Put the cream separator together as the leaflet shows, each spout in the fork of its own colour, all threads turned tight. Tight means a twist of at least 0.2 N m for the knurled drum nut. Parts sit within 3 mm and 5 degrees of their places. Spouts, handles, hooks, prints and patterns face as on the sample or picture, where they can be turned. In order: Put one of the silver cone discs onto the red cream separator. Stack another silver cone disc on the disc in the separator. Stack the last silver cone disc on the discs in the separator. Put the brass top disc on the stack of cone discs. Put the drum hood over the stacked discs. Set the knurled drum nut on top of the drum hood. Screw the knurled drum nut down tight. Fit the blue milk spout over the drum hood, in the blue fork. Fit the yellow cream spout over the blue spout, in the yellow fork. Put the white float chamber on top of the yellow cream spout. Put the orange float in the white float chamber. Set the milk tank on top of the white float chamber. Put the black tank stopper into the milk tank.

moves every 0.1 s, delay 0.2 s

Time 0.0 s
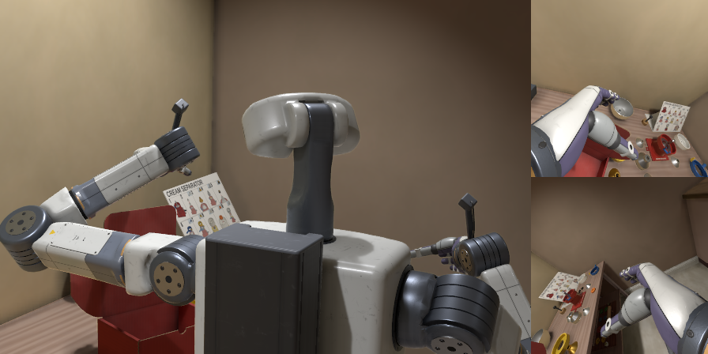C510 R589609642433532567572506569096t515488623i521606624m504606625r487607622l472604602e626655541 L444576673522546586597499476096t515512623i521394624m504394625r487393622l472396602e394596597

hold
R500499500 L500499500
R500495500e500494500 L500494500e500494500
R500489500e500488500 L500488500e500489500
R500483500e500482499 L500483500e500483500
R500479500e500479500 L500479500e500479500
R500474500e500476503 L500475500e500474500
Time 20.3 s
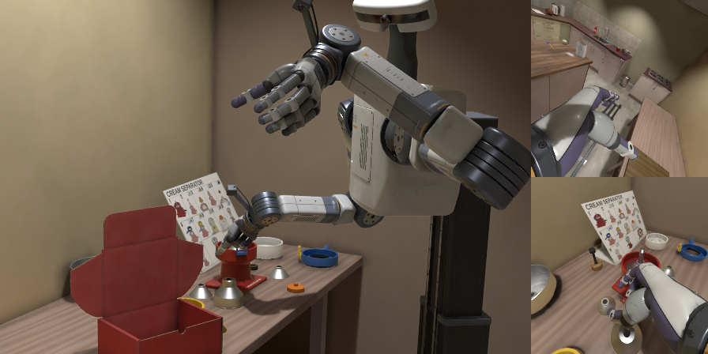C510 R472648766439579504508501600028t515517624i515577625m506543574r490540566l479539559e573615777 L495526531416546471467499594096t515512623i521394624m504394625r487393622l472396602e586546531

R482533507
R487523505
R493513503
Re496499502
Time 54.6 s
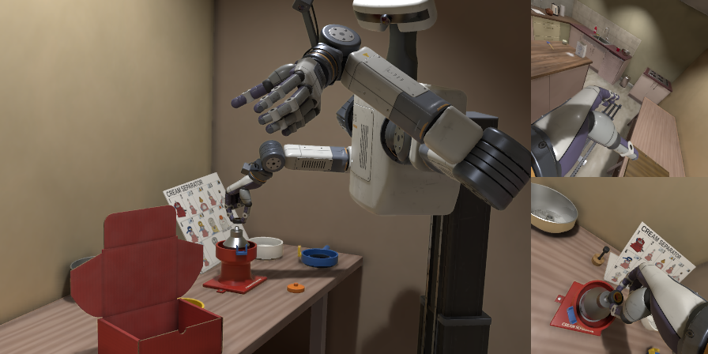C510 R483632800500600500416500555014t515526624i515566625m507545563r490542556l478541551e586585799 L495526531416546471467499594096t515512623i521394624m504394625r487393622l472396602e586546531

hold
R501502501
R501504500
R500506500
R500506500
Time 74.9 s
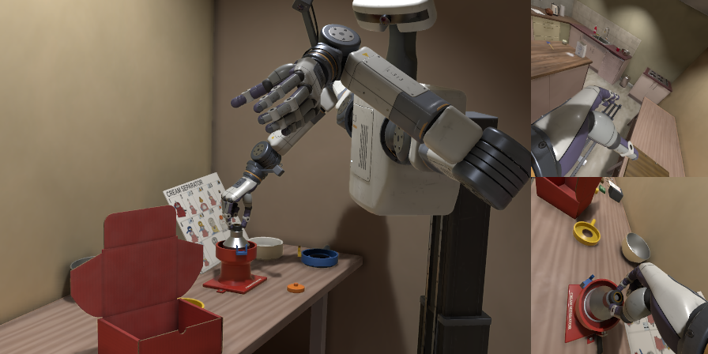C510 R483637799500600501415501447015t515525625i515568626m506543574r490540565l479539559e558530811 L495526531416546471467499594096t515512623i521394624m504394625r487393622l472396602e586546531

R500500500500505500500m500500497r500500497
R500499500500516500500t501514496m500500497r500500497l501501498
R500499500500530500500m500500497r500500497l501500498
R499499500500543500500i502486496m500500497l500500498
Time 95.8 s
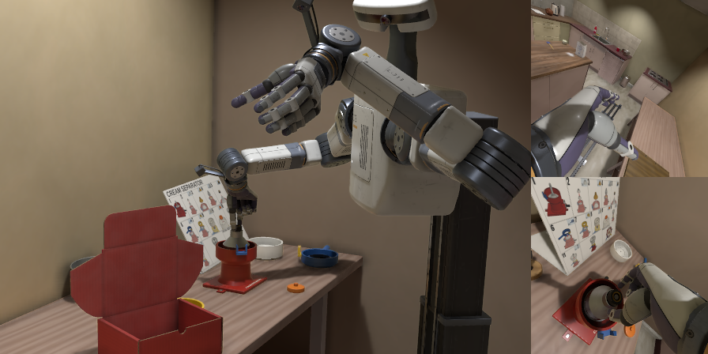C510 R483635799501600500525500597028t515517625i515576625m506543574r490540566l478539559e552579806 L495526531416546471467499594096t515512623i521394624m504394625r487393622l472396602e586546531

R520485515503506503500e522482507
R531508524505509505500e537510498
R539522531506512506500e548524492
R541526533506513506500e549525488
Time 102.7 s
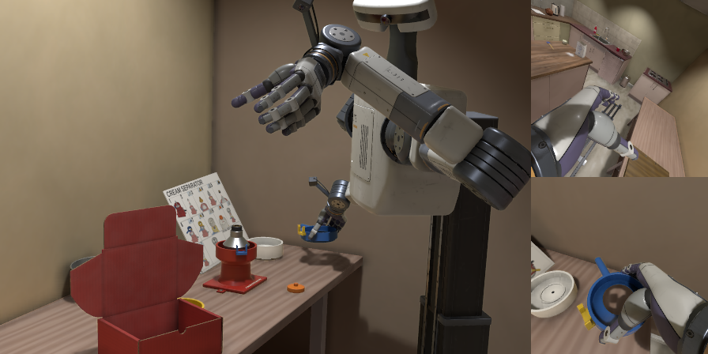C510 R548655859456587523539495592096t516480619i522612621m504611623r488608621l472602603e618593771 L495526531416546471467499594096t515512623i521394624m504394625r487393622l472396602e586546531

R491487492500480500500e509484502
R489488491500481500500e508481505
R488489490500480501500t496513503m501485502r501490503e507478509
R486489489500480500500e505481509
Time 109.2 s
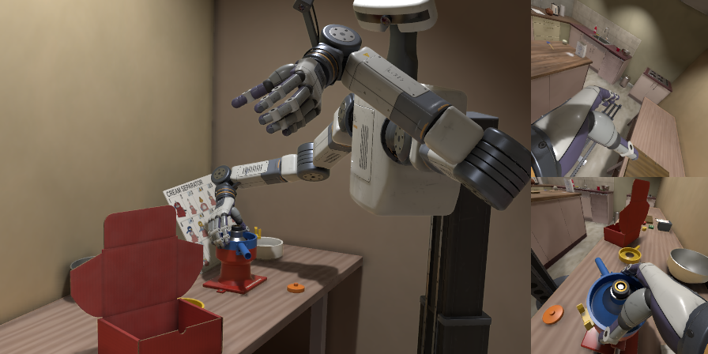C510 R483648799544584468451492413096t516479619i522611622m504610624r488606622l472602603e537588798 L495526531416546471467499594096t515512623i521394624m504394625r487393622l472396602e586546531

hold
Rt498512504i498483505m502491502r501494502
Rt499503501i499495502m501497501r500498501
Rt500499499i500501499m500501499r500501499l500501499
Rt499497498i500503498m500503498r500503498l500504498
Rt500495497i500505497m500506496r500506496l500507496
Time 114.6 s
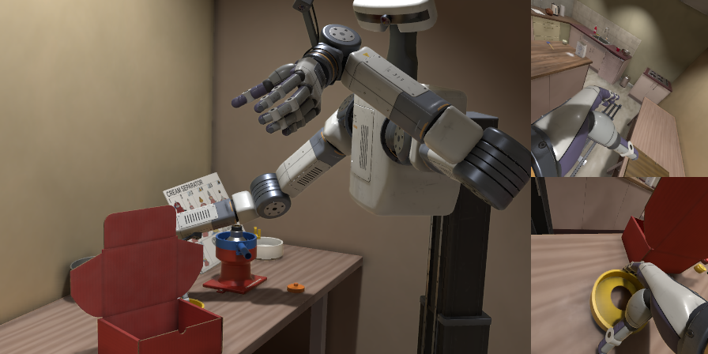C510 R452677727523597500522495403096t515468611i521617618m504618618r487617616l472614595e506606756 L495526531416546471467499594096t515512623i521394624m504394625r487393622l472396602e586546531

Rm500494503l500495503
Rm500494503r500496502l500496503
Rm500497502r500496502l500494504
Rt499509506i500494503m500498500r500499501l500499501
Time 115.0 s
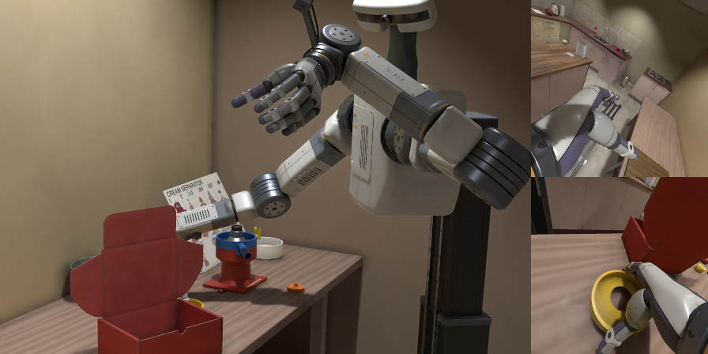C510 R452677727523597500522495403096t516467611i521616618m504613622r488611619l472607600e506605756 L495526531416546471467499594096t515512623i521394624m504394625r487393622l472396602e586546531

Rt500518510i499489504m500496500r500499500
Rt500512506i500492503r500498501
Rt500505502i500492504m500493502r500499500l500498501
R500496500500501500500t499505501i500491504m500492502
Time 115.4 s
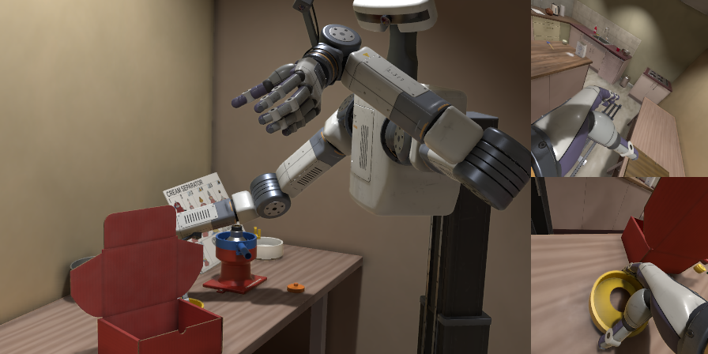C510 R452677727523597500522495403096t516476617i521612620m504611623r488609620l472605602e506605756 L495526531416546471467498594096t515512623i521394624m504394625r487393622l472396602e586546531

R500489500500503500500t498504501i499489504m500492502r500499500
R500482500500508501500i499488504
R500479501500514500500t498505502i499488504m501491502e519503523
R500478501500518500500e522503524
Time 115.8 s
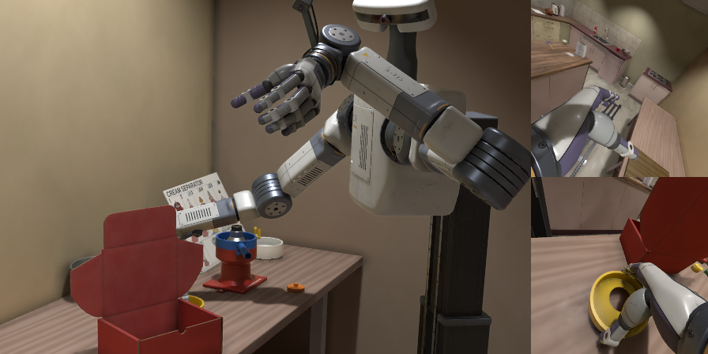C510 R452673727523597499517495402096t516479618i521612621m504609624r487608620l472603603e509606760 L495526531416546471467499594096t515512623i521394624m504394625r487393622l472396602e586546531

R500478501500520500500t498507502i499487504e523503522
R500479501500520500500
R500480501500520500500t498508503i499486505m500491502
R501480502499520500500
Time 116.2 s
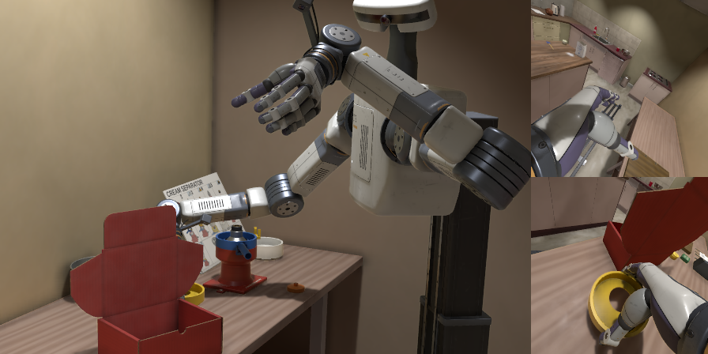C510 R451665727522597494493495400096t516479618i521612621m504609624r487608620l472603603e516607767 L495526531416546471467499594096t515512623i521394624m504394625r487393622l472396602e586546531

R502480503499519500500t498510503i499484504m500490501
R503481505500520500500t498511503i499482505m501489501
R504483507500520500500
R504484509500519500500t497512503i499482505m501488501r500498501
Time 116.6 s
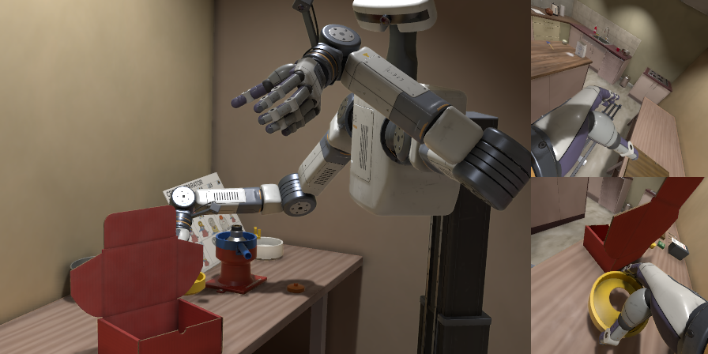C510 R452656728519597487462495408096t516479618i522611621m503609624r487608620l472603603e528608776 L495526531416546471467499594096t515512623i521394624m504394625r487393622l472396602e586546531

R505485510500519500500
R506486512500520500500t497513504i499480506m501487502r500497501
R506487513500520500500r501496501
R507487515500520500500
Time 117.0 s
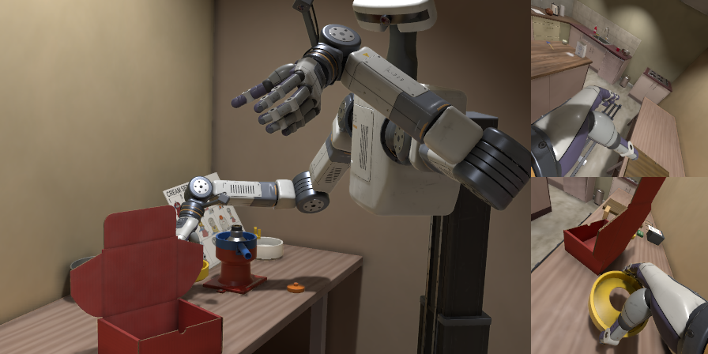C510 R453650731515597483440495420096t516480618i522612621m504609624r487608621l472603603e535607782 L495526531416546471467499594096t515512623i521394624m504394625r487393622l472396602e586546531

R508488516500520500500
R508489516500520500500t497512503i498478506m501485502
R508489516500520500500
R508489517500520500500
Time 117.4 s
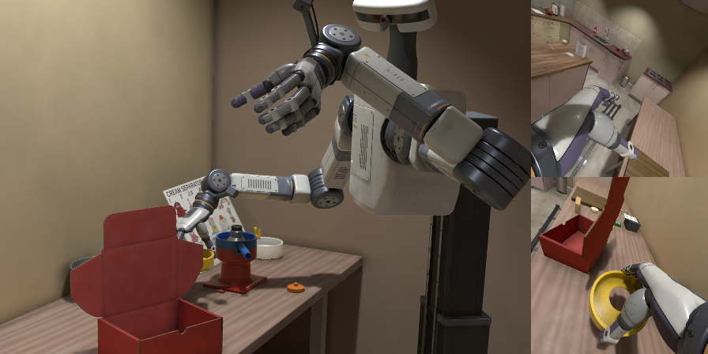C510 R456644738509597479417495444096t516480619i522613621m504610624r487608621l472603603e549605789 L495526531416546471467499594096t515512623i521394624m504394625r487393622l472396602e586546531

R508489517500519500500i498477506r501494502
R508489516500519500500
R508489516500520500500e521505496
R508489516500520500500r501493502e519507493
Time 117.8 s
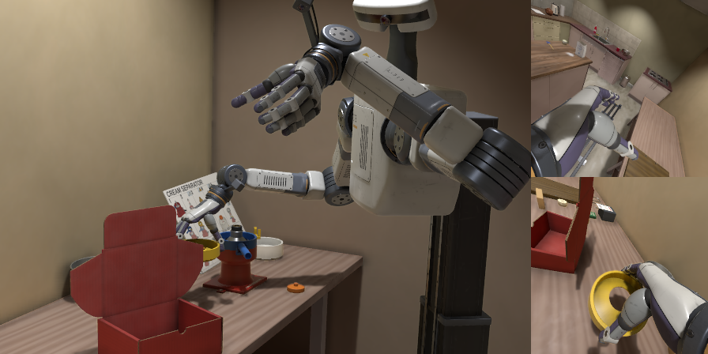C510 R459640745503597477406495466096t517480619i522613621m504610624r487608621l472603603e556604791 L495526531416546471467498594096t515512623i521394624m504394625r487393622l472396602e586546531

R508489516500520500500
R507489516500519500500
R508490516500519499500i498476506r501492502
R508491516500520499500
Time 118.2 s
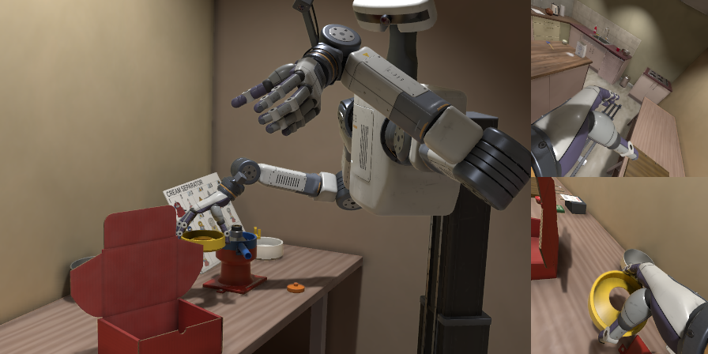C510 R462636751496597477400494495096t517480619i522613621m504610625r487607621l472603603e565606789 L495526531416546471467498594096t515512623i521394624m504394625r487393622l472396602e586546531

R508492516501520500500
R508493517501520500500t495512503r501490503
R509493517500520500500
R509494517500519500500
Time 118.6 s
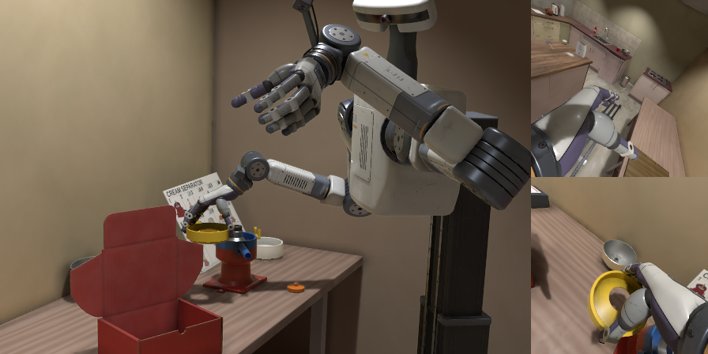C510 R465632759490597479403495524096t517480619i522612621m504610625r487607621l472603603e570609785 L495526531416546471467499594096t515512623i521394624m504394625r487393622l472396602e586546531

R508495517500519500500
R508496517500519499500
R508497517501520500500
R508498518501520500500
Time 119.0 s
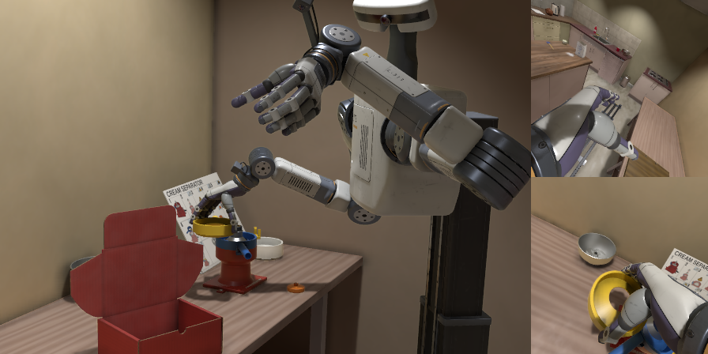C510 R468629766484597482414495550096t517480619i522612621m504609625r487607622l472603603e573613779 L495526531416546471467499594096t515512623i521394624m504394625r487393622l472396602e586546531

R509499518500520500500
R509499518500519499500
R509501519500520499500
R508501519500520500500
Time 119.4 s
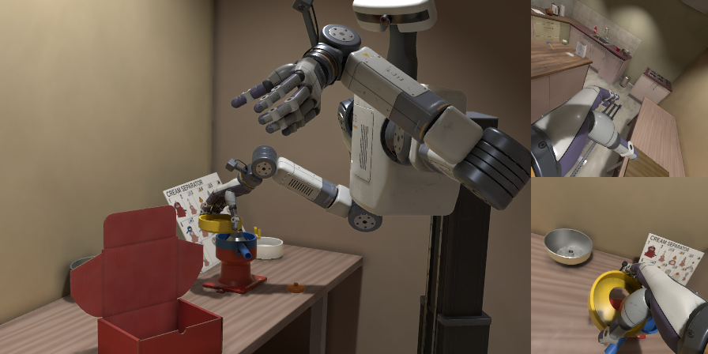C510 R471629774480597488432495573096t517480619i522612621m504609625r487607622l472603603e574617774 L495526531416546471467499594096t515512623i521394624m504394625r487393622l472396602e586546531

R509501518500520500500t494513503m502486501r502491502
R509501518501520500500
R508501518501519499500e492504495
R508501518500519499500e491503496
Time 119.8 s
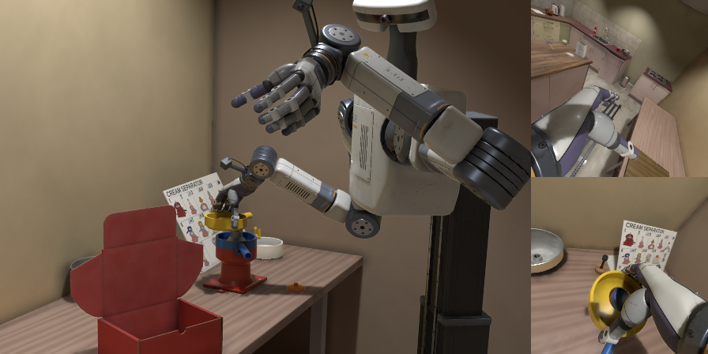C510 R475629782477597494456495589096t517480619i522612621m504609625r487607622l472603603e572621769 L495526531416546471467499594096t515512623i521394624m504394625r487393622l472396602e586546531

R508501519500520500500e490504495
R509501519500520500500
R509501519500520500500
R508503518500519499500
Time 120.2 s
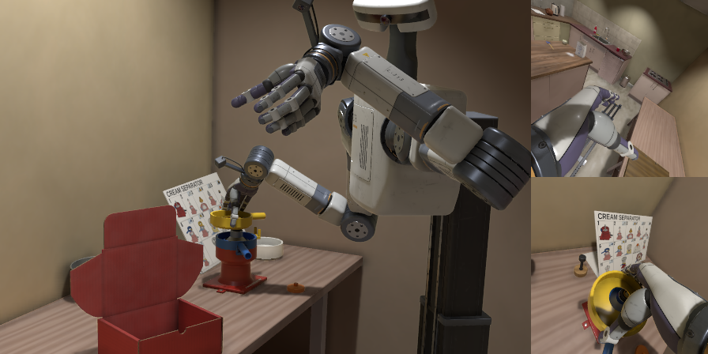C510 R478630790477597501483495598096t517480619i522612621m504610625r487607622l472603603e569622766 L495526531416546471467499594096t515512623i521394624m504394625r487393622l472396602e586546531

R508508517501519499500
R506513513501514500500
R503517507500507500500
R501513502
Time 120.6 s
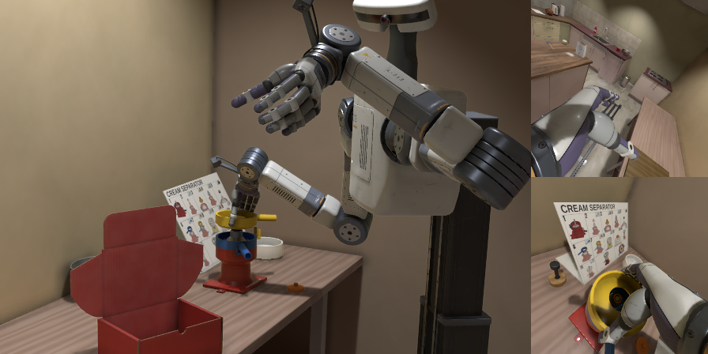C510 R481632798478597507510495599096t517480619i522612621m504609625r487607622l472603603e564624763 L495526531416546471467499594096t515512623i521394624m504394625r487393622l472396602e586546531

R500506500
hold
R500500500
Rt495513503i498475506r502492502
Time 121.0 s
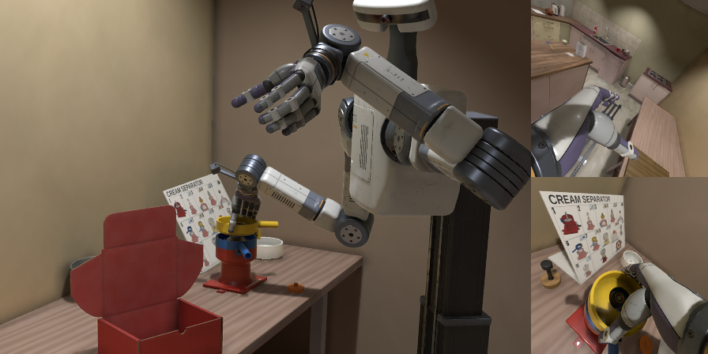C510 R482636799478597508513495599096t517480619i522612621m504609625r487607622l472603603e565625761 L495526531416546471467499594096t515512623i521394624m504394625r487393622l472396602e586546531

R500500500
R500502501501500499500
R499504502502500497500
R499505502502500497500
R499505501e501498504
R500506500
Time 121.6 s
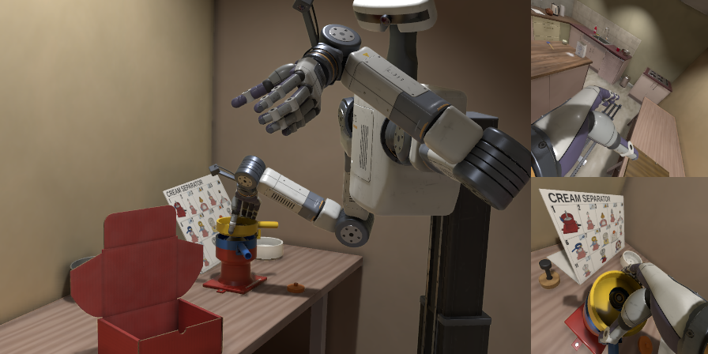C510 R482637800480598509513493599096t517480619i522612621m504610625r488607622l472603603e564625761 L495526531416546471467499594096t515512623i521394624m504394625r487393622l472396602e586546531

R500505500
R500505500
R500506500
R501506500
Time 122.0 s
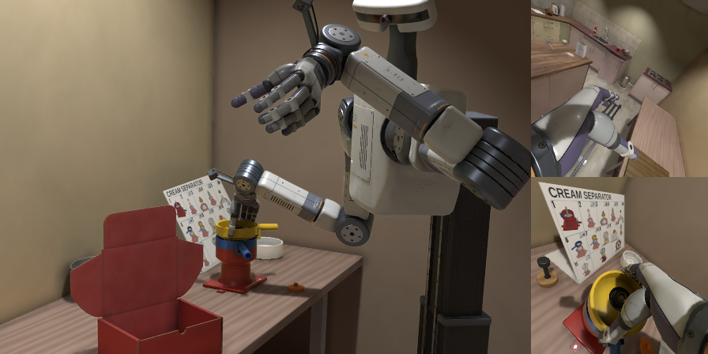C510 R482640800481598510513492599096t517480619i522612621m504609625r488607622l472603603e565625762 L495526531416546471467499594096t515512623i521394624m504394625r487393622l472396602e586546531

R501506500
hold
hold
R500500500
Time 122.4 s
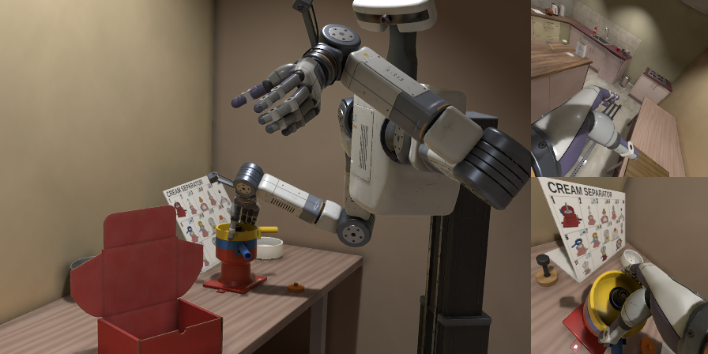C510 R482642800481598510513492599096t517480619i522612621m504609625r488607622l472603603e566625761 L495526531416546471467499594096t515512623i521394624m504394625r487393622l472396602e586546531

hold
hold
hold
hold
hold
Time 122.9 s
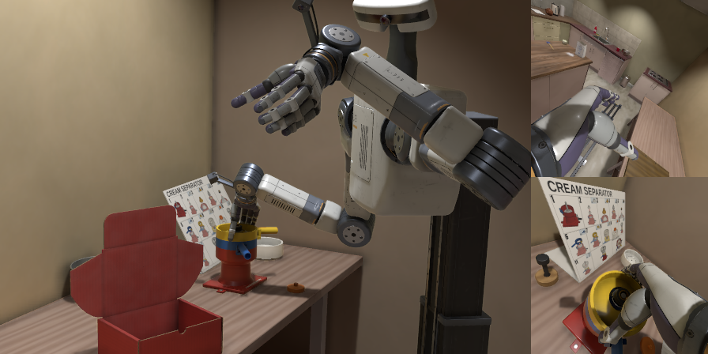C510 R482642800481598510513493599096t517480619i522612621m505609625r488607622l472603603e566625761 L495526531416546471467498594096t515512623i521394624m504394625r487393622l472396602e586546531

Rt498509503i498487504m501492501r501496501
Rt500501500i500499500m500499500r500499500
Rt500498499i500502499m500502499r500502499l500502499
Rt499496498i500503498m500503498r500504498l500504497
Rt502492495i500508494m500507494r500514492l500511492
Rt498486488i499512490m500517486r500516489l499514489
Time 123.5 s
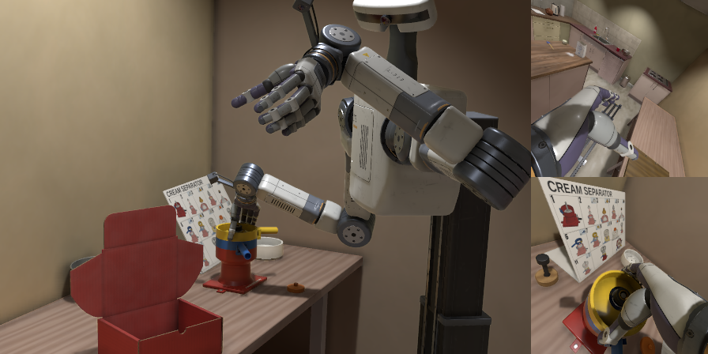C510 R482642800481598510513493599096t518478618i522615620m504612624r488609621l472604602e566625761 L495526531416546471467499594096t515512623i521394624m504394625r487393622l472396602e586546531

Rt497488487i499511491m500514489r500511491
Rt497495494i499506495r500507494l499507493
Rt499500499r500505496l499505494
Rr500503497
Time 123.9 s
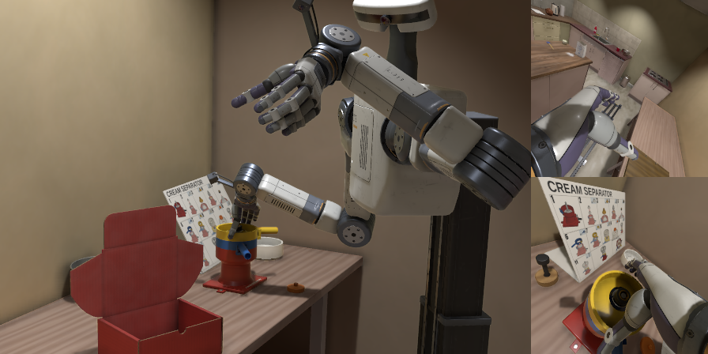C510 R482642800481598510513492599096t516464606i522627610m504627611r488624610l471618591e566625761 L495526531416546471467499594096t515512623i521394624m504394625r487393622l472396602e586546531

hold
Rt499501501
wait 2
R500497500
R501490500
R503480500t500501501
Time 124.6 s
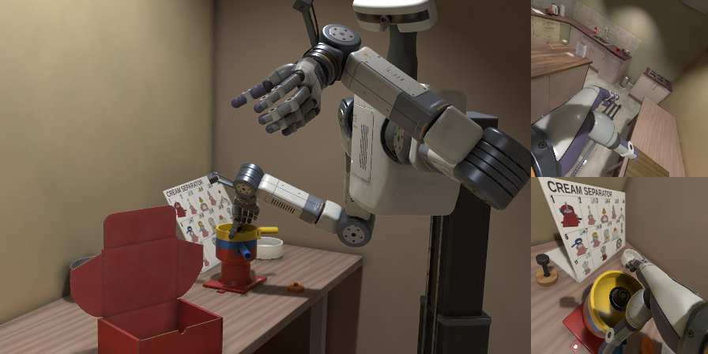C510 R482642800481598510513492599096t515465607i521627609m504628611r488628607l470620589e566625761 L495526531416546471467499594096t515512623i521394624m504394625r487393622l472396602e586546531

R505469502t500502502
R508467511500500502500t500499498i500503497m500503497r500503497l499504496
R513476528500500505500t500498498e509493512
R517488543500500507500i500502498l499504496e519493511
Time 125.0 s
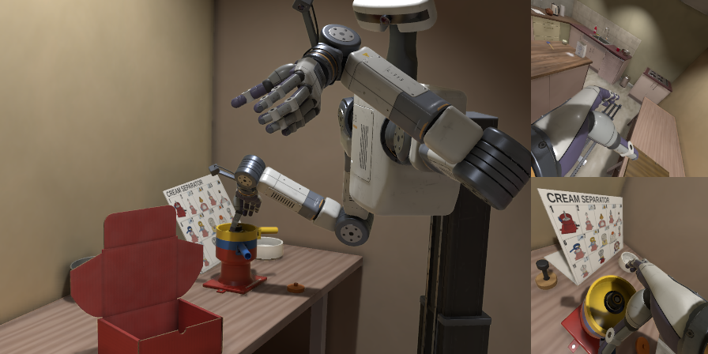C510 R483634800481598510513492599096t515465608i521627609m504628611r488628607l470620589e564624763 L495526531416546471467499594096t515512623i521394624m504394625r487393622l472396602e586546531

R518497550501501507500l499503496e522494507
R518504550501501508500e520496503
R517510548501501508500e520497500
R517515547501501508500e518497499
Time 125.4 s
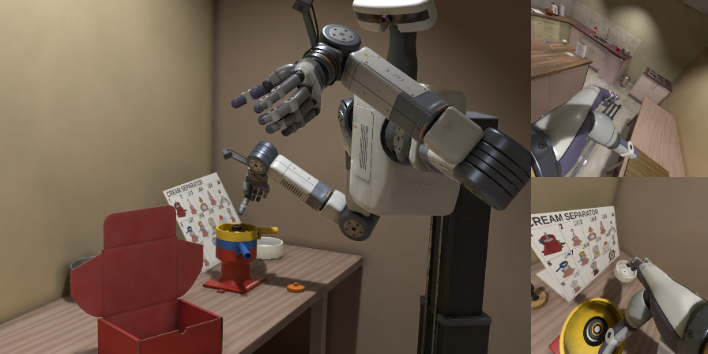C510 R488628816473596510514494599096t515464606i521630607m504631608r487631604l469624585e570622767 L495526531416546471467498594096t515512623i521394624m504394625r487393622l472396602e586546531

R516519547501501508500e515497499
R517523546501501508500e512498499
R516526545501501508500e509498500
R516528544501501508500e507498501
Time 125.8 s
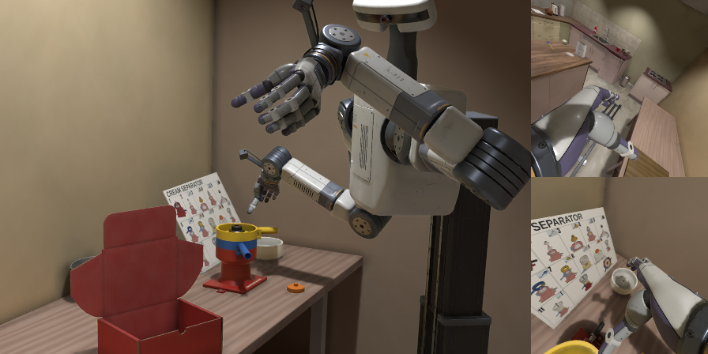C510 R495634838461592511516495599096t515464606i521630607m504631608r487631604l469625583e578620768 L495526531416546471467498594096t515512623i521394624m504394625r487393622l472396602e586546531

R515530542502501508500e504497503
R515533540502501508500
R514535538501501508500
R513537536501501507500
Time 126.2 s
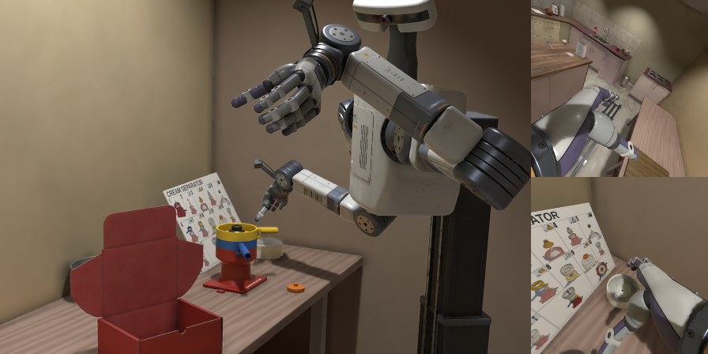C510 R500644854452587512517496599096t515464606i521630607m504631608r487631604l469625583e580619769 L495526531416546471467498594096t515512623i521394624m504394625r487393622l472396602e586546531

R511536532501501507500
R509532526501501506500
R507523519501501504500
R504514510
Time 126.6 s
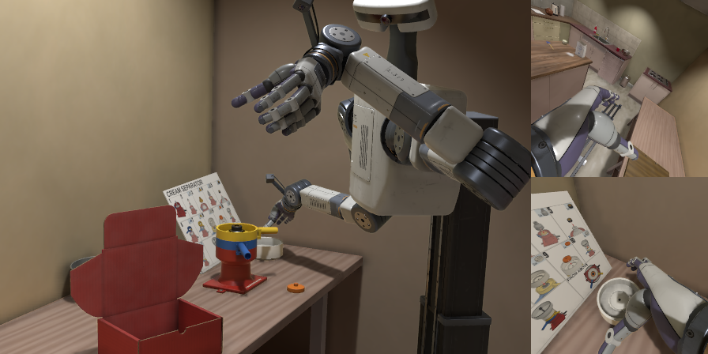C510 R505657870443581513518497598096t515464606i521630607m504631608r487631604l469625583e578617773 L495526531416546471467498594096t515512623i521394624m504394625r487393622l472396602e586546531

hold
R500502500
hold
hold
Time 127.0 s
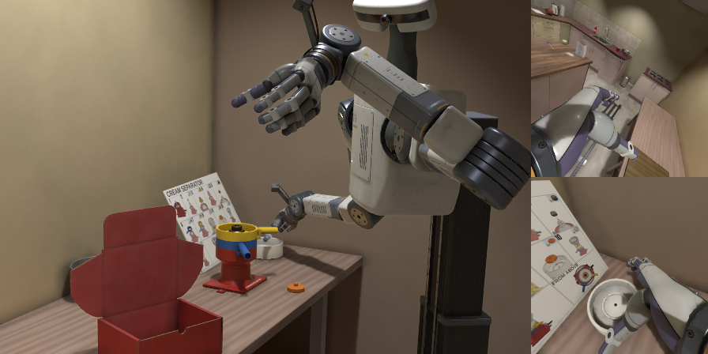C510 R507664875440579514519497598096t515464606i521630607m504631608r487631604l469625583e576615776 L495526531416546471467499594096t515512623i521394624m504394625r487393622l472396602e586546531

R500500500500500501500
hold
R499503500t500502501i500499501m500499500r500497503l501498503
R495508501t500507505i500496503m500497501
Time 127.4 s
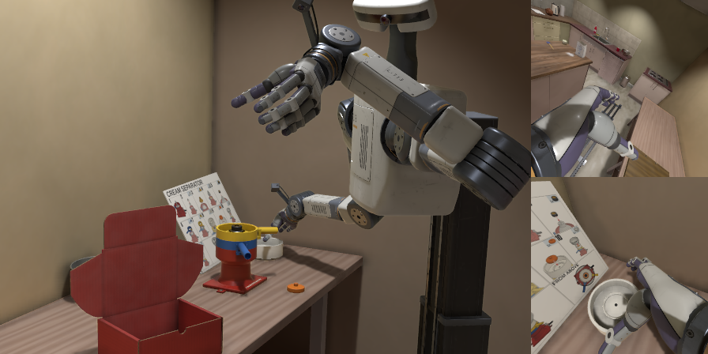C510 R507664875440579514519497598096t515464606i521630607m504631608r487631604l469625583e576615776 L495526531416546471467499594096t515512623i521394624m504394625r487393622l472396602e586546531

R492512501t500502502i500498501m500499501
R491514502t500508506i500495503m500497502
R494514501t500501502i500496503m500496504r500496504l502496505
R497512500t500501502i500498503m500496504r500496504
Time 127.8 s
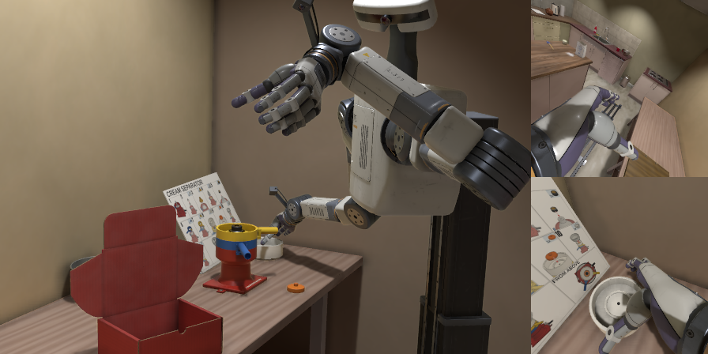C510 R504668875440579514519497598096t515468609i521627609m504629609r488628607l470623586e574616776 L495526531416546471467499594096t515512623i521394624m504394625r487393622l472396602e586546531

R500510499t500500501i500498503m500496504r500495504l501496505
Rt500502502i500497503m500496504r500495504l501496504
R500501500t500499500i500494504m500495504r500495504l501495504
Rt499497497i500494504m500495504r500495504l500495505
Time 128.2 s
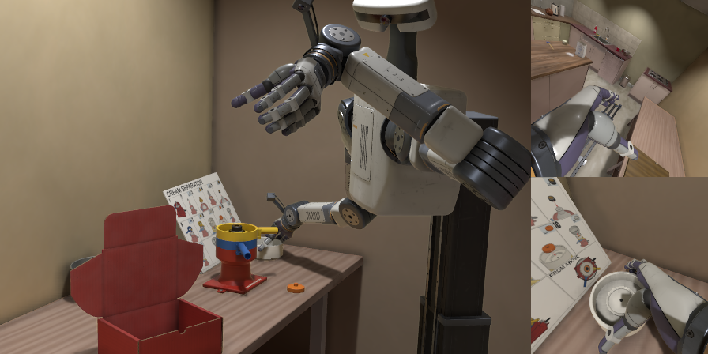C510 R503672875440579514519497598096t515470612i521624613m504624614r488623611l471619591e570616776 L495526531416546471467499594096t515512623i521394624m504394625r487393622l472396602e586546531

Ri500495504m500495504r500494504l500495504
Ri500496503m500495504r500494504l500495504
Ri500495503m500494503r500494503l500496503
Ri500499500m500494503r500494503l500496503
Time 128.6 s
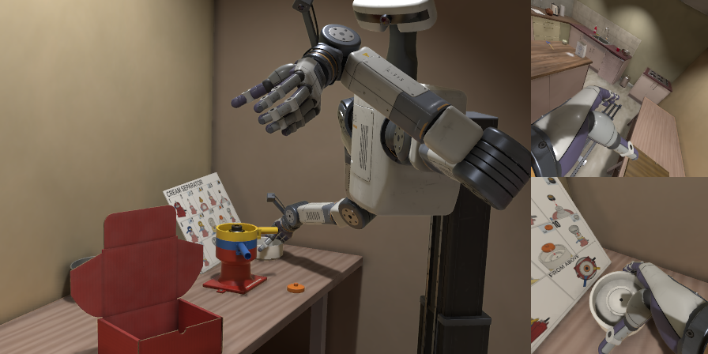C510 R503672876440579514519497598096t515467610i521617617m504618619r488616616l472611597e570616776 L495526531416546471467499594096t515512623i521394624m504394625r487393622l472396602e586546531

Rm500494503r500495503l500493504
Ri500499500m499500500r500498501l500497502
Rt500508506i500494503m500498500r500498501l500501499
Rt500516509i500489504m500496500r500496501
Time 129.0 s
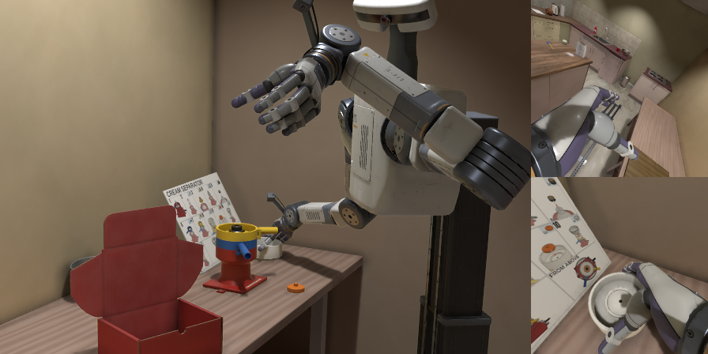C510 R503672876440579514519497598096t515467609i521616618m504612622r488610620l472604602e570616776 L495526531416546471467498594096t515512623i521394624m504394625r487393622l472396602e586546531

Rt501523511i499486505m500492501
Rt500519508r500496501
R500498500t500520507i499483506m500488504r500495501l500497502
R500491501t498519505i499481506m500487504l500496503
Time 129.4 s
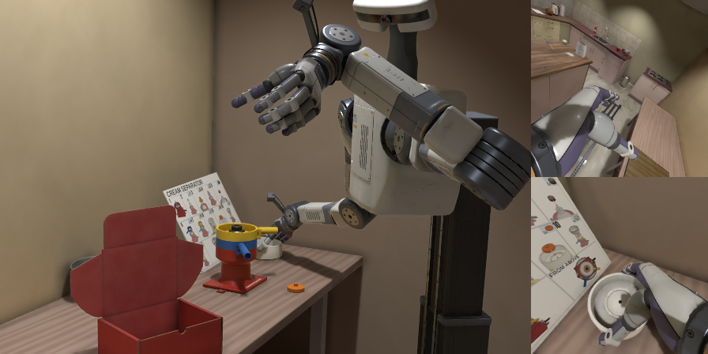C510 R503672875440579514519497598096t516479618i521611620m504610622r488609620l472606600e570616776 L495526531416546471467498594096t515512623i521394624m504394625r487393622l472396602e586546531

R500481501
R500468501500499500500t496517504
R500458500e518493505
R500450500500498501500e519490508
